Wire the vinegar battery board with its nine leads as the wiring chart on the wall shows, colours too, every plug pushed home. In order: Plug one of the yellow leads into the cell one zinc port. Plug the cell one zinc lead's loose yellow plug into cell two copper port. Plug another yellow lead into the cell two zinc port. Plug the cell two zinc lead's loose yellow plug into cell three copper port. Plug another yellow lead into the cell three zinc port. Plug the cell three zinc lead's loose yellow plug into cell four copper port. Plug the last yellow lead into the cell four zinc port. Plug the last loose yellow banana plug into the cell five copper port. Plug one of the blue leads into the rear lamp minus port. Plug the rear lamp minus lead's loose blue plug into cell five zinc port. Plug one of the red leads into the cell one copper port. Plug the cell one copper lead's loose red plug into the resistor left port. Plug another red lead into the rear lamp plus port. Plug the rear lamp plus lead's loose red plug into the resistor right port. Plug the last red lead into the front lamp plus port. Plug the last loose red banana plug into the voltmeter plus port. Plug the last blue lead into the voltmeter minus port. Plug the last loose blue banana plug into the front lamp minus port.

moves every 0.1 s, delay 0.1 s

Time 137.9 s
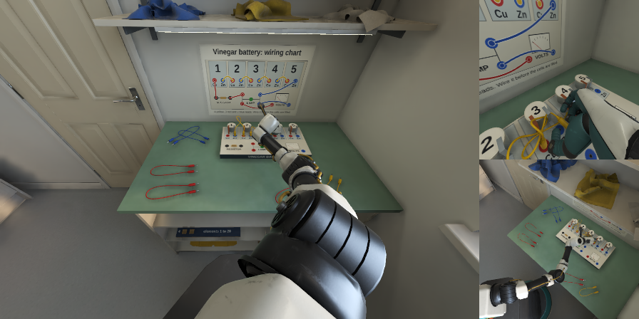C546 R542640447471582549586500551021t516522608i517572608m506544574r490540566l478539560e551600330 E450545

hold
hold
hold
R500497499
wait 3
R500497498
hold
R500496498
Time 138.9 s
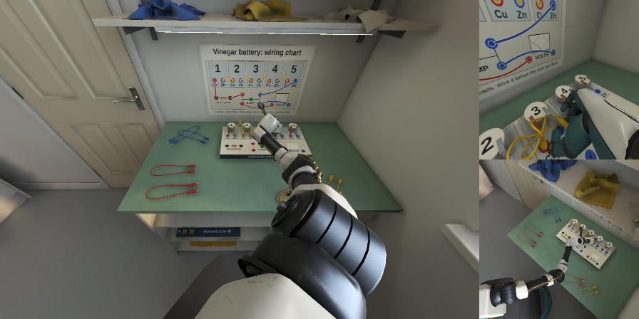C546 R542640447471582549586500551022t516521607i517573608m506544574r490540566l478539560e551600330 E450545

R500493498
R500489498
R500484498
R500479498
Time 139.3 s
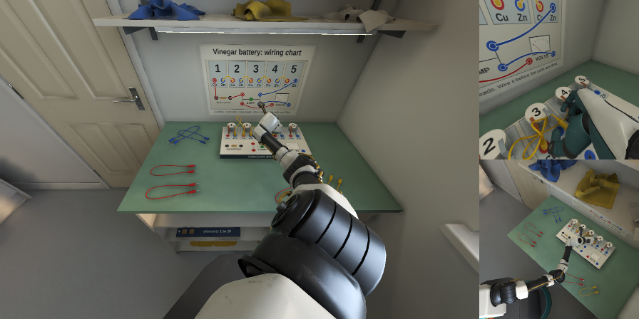C546 R542638447471582549586500551022t516521607i517573608m506544574r490540566l478539560e552599330 E450545

R500478498
R500479499
R499486498
R500492498
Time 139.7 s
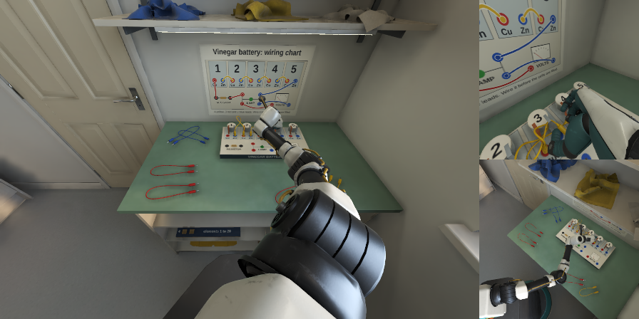C546 R542631447471582549586500551022t516521607i517573608m506544574r490540566l478539560e555596331 E450545

hold
hold
R499497499t500501500i500498500
R499493498t501505500i501495500
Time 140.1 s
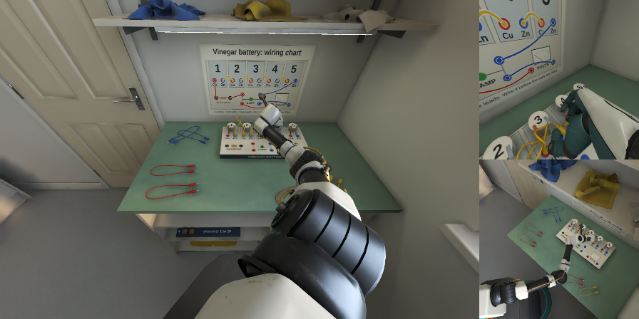C546 R543629447471582549586500551022t516521607i517573608m506544574r490540566l478539560e556595331 E450545

R499486498i501495500
R500474498i501495500
R501464499
R501459498t500501500
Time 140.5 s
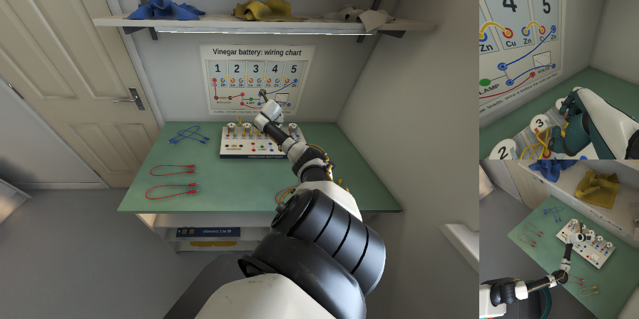C546 R542622447471582549586500551014t517526607i518567608m506544574r490540566l479539560e558593331 E450545

R500460498t500497499i500499499
R499469498t500500499i500496499m500500499r500500499l500500499
R499480498t500502500i499500500m500500501r500499500l501500500
R500491498t500503499i500498499m500500499r500500499
